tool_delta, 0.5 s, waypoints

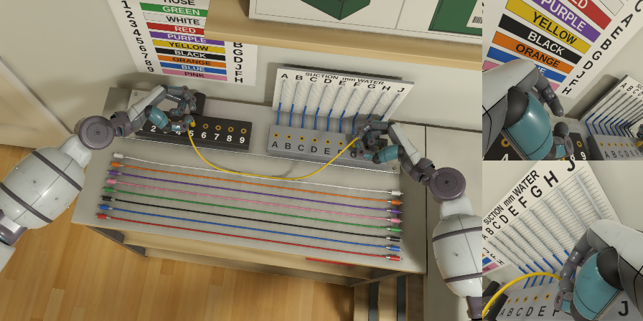R 299 1024 433, -92 36 14, 15 -1 99, 0, tips 24 49 133, 27 68 136, 9 55 82. L -129 961 482, 90 41 -14, -15 -1 -99, 3, tips 24 -42 133, 26 -75 135, 8 -54 93. Base. Camera 1094, -1 94 35, 100 1 0

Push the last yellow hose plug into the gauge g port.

R500501498500500501501t503520488i504481488m500500497 L499498502500500500499t500500500i500500500m500500500 B500500500
